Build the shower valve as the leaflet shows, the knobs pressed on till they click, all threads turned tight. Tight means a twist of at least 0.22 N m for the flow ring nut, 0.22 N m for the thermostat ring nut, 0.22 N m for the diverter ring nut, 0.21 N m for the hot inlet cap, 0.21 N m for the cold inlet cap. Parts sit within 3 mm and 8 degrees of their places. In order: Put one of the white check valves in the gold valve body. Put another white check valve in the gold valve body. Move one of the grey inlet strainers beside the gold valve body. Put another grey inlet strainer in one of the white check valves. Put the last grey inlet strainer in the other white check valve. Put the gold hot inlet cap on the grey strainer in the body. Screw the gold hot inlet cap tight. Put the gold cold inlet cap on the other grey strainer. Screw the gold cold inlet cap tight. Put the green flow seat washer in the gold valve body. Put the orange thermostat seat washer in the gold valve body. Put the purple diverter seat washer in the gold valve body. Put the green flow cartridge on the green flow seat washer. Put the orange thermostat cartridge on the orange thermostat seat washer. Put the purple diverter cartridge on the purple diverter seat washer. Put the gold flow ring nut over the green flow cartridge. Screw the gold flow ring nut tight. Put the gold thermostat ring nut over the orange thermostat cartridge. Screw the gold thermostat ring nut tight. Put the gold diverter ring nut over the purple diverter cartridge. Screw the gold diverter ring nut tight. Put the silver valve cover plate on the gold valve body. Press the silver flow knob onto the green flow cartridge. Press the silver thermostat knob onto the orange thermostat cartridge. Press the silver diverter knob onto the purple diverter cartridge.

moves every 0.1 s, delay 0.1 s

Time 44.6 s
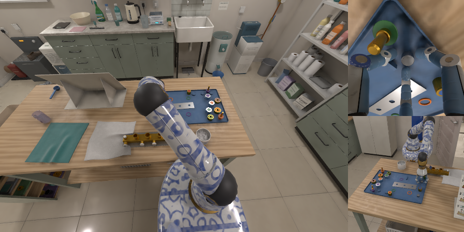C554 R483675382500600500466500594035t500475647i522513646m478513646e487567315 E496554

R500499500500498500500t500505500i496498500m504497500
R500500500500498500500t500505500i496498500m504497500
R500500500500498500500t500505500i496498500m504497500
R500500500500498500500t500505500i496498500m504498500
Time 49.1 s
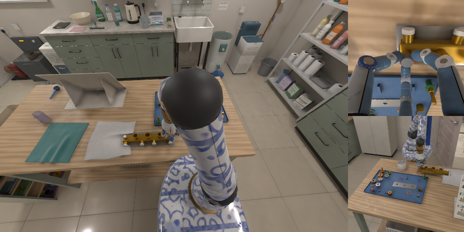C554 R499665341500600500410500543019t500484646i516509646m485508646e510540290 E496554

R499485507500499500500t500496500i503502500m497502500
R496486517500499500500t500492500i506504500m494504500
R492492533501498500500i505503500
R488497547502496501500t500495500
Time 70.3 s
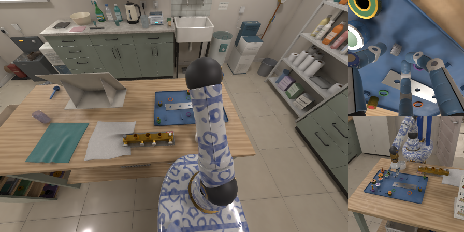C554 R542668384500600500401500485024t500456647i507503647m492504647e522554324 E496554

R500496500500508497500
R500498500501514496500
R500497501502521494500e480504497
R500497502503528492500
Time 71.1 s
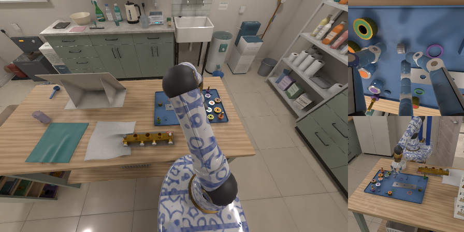C554 R543665386521598502416516552025t500456647i507503647m493504647e507558321 E496554

R501500505511535490500e465523497
R501500504513535490500e466525496
R501500504514534490500e468527496
R501500504513528492500e474525497
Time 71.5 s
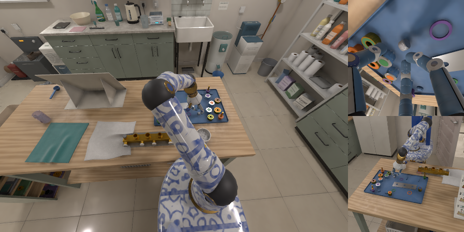C554 R544665388537593504458513590025t500456647i507504647m492504647e492568320 E496554

R501501503511521494500e480521497
R501501501508515496500
R501500501505510497500
hold
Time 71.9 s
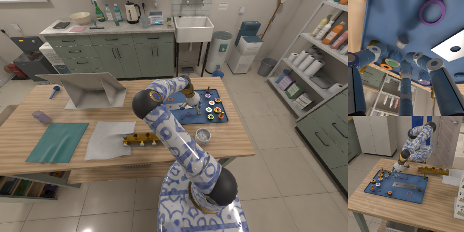C554 R545665389546589505487501599025t500456647i507504647m492504647e483577319 E496554

hold
R500500500500500500500
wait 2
R503501500500498500500
R506502499500496501500
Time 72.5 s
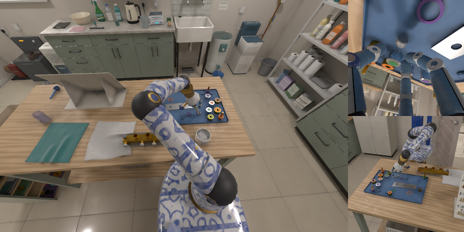C554 R545665389547588505490500599025t500456647i507504647m492504647e482578319 E496554

R506505499500497501500
R504509500500498501500
R501513501
R500514500
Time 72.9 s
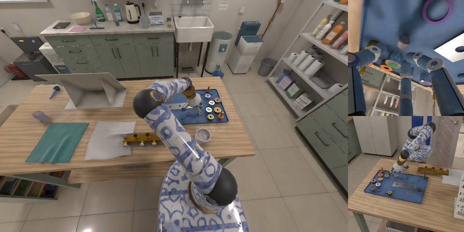C554 R547667389545589507485500599025t500456647i507504647m492504647e483577320 E496554

R500511500
R500508499
R500506500
R500504500
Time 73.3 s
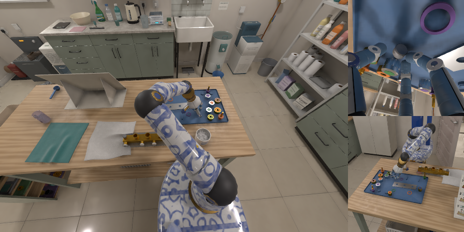C554 R547673389545589507485500599025t500456647i507504647m492504647e483579321 E496554

hold
hold
hold
Rt500505501i498499498m503499498
Rt500503502
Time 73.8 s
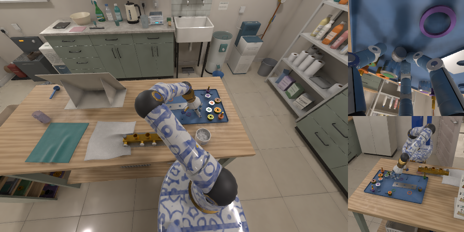C554 R547674389545589507485500599024t500456647i507503647m493504647e483580322 E496554

Rt500503502i498499498
Rt500504502i497499498m503499498
hold
Rt500504501
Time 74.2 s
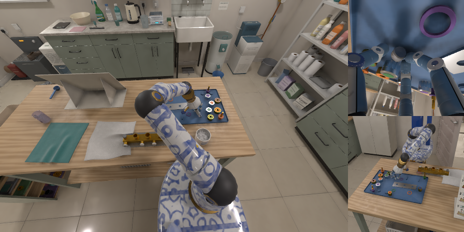C554 R547674389545589507485500599019t500461650i507502646m494503646e483580322 E496554

Rt500505501
Rt500506500
Rt500507500
Rt500508499
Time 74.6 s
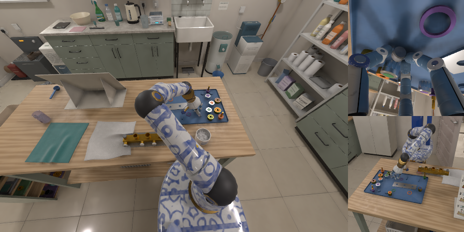C554 R547674389545589507485500599016t500467650i507502646m494503646e483580322 E496554

hold
Rt500508499
Rt500508499i495498497
R500498500i493496496
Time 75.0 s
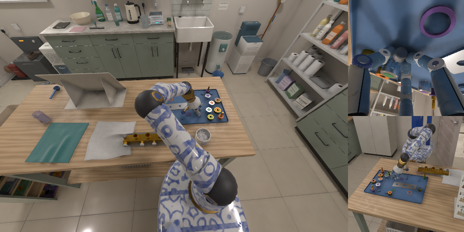C554 R547674389545589507485500599014t500470650i507504646m494504646e483580322 E496554

R500496500
R500492500i494495496
R501489500i495494496
R501489500i495493496
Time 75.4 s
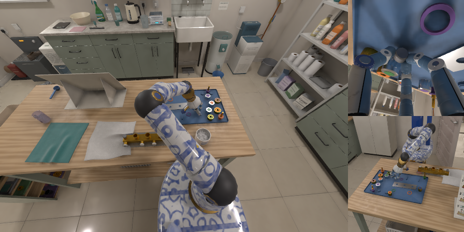C554 R547671389545589507485500599014t500472651i506505646m493505646e484578321 E496554

R499488499499500501500
R496482497497499507500e512481497
R493477493495499515500e524469497
R485479483493498523500e533462495
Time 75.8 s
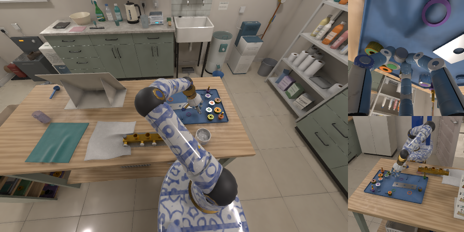C554 R545664388538592505484502599014t500471651i506504646m493505646e489570319 E496554

R475484474491498528500
R470488470490498530500
R468492469490497531500
R468496468491497532500
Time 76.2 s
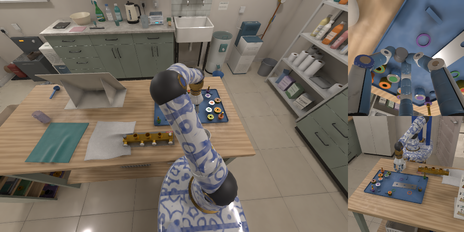C554 R535659378503600495480506598014t500471651i506504646m493504646e501557317 E496554

R468498468491498533500e530490506
R468499468491498533500e525497511
R467500468492498532500e523502514
R467501468493498532500e520508517
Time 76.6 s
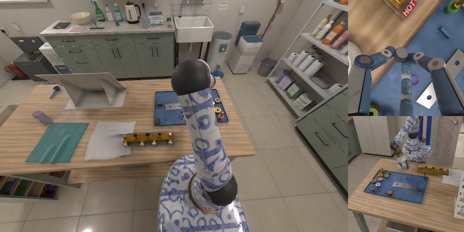C554 R519657364458589482473507596014t500471651i506504646m493504646e514552318 E496554

R468501469493498532500e517513522
R473501474494499528500e514515522
R479501479495499522500e510516519
R485502485496499516500
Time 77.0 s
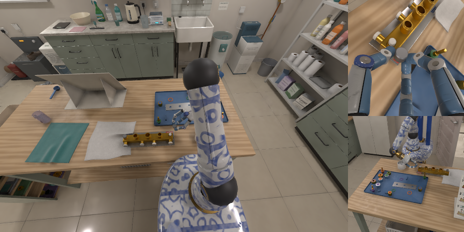C554 R504657351425560474468502595014t500471651i506504646m493504646e521556326 E496554

R490501490498500510500
R495500495499500505500
R499500498499500502500
hold
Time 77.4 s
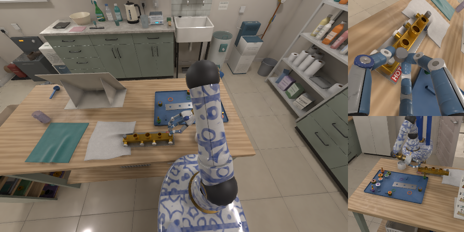C554 R499657346416546471467500595014t500471651i506504646m493504646e523560330 E496554

hold
R500504498495500498500
R499507496491500496500
R499508496492500496500
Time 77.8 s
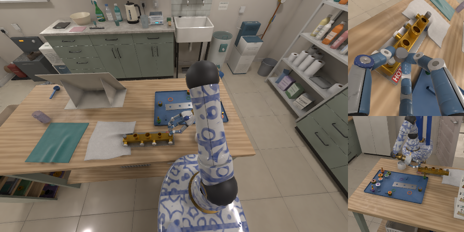C554 R499657346416545470468503595014t500471651i506504646m493504646e523561331 E496554

R500508497494500496500
R500509499
R500509500
R500507500
